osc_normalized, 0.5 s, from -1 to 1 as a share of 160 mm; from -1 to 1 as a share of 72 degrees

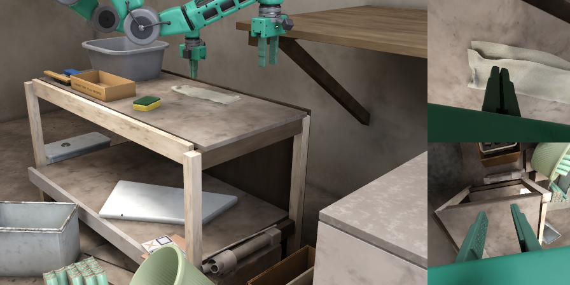R 230 -428 872, 0 0 -100, -100 -8 0, 41. L 452 164 687, 3 0 -100, 8 -100 0, 2. Base. Camera -850 -1354 1181, 64 68 -36, 73 -68 0

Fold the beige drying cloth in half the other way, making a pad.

[0.000, 0.000, 0.000, 0.000, 0.000, 0.000, 0.22, -0.029, -0.073, 0.007, -0.004, 0.008, 0.000, 0.88, 0.000, 0.000, 0.000]
